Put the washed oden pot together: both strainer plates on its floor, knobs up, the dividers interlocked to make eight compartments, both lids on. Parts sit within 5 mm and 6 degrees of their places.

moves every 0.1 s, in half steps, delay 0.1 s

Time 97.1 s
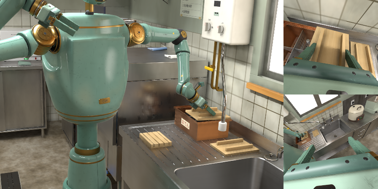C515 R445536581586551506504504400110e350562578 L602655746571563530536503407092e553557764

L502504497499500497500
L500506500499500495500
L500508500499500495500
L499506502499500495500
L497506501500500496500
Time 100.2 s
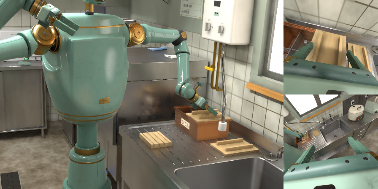C515 R445536581586551506504504400110e350562578 L603652743575560529536500407110e553558764

L547486423500498500500
L551506416500496500500
L552524414
L549538415498498499500
L547550419498498499500
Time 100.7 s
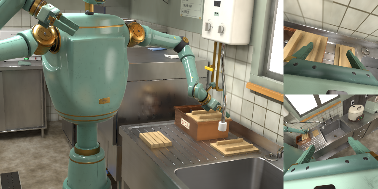C515 R445536581586551506504504400110e350562578 L616651724573560531539501408110e556569756

L544558424498498499500
L537562431499498497500
L532564440501498498500
L523552456
L513532473
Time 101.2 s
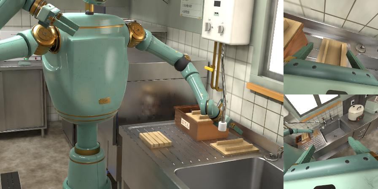C515 R445536581586551506504504400110e350562578 L627666705572560534542500409110e557589734

L508516486
L503508495498500499500
L501504498
hold
L500502500
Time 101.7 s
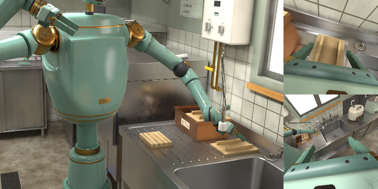C515 R445536581586551506504504400110e350562578 L629671700572560533542500409110e556594727

hold
hold
hold
hold
L500506500500502500500
L500516500500504500500
